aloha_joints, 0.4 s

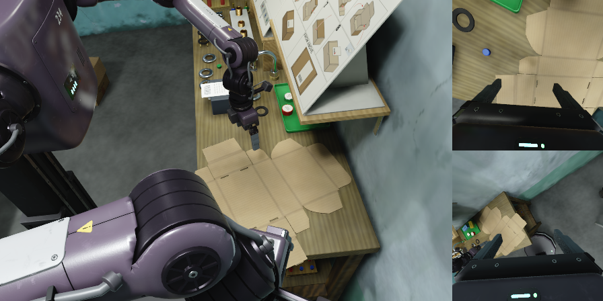R joints 1 108 2 107 -67 23 141, 459 -414 419, 27 21 -94, -39 -87 -31, 110. L joints 64 38 -93 87 -64 -21 153, 480 154 112, 9 -6 -99, 31 -95 8, 110. Torso joints 897. Base. Camera 416 -567 916, -1 64 -77, 99 -8 -8
[1.124, 0.660, -1.615, 1.525, -1.114, -0.359, 2.663, 1.00, 0.018, 1.877, 0.039, 1.876, -1.171, 0.406, 2.460, 1.00, 0.897, 0.000, 0.000, 0.000]

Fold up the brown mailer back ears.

[1.124, 0.661, -1.615, 1.524, -1.113, -0.358, 2.661, 1.00, 0.216, 1.586, -0.179, 1.747, -1.190, 0.287, 2.433, 1.00, 0.897, 0.000, 0.000, 0.000]
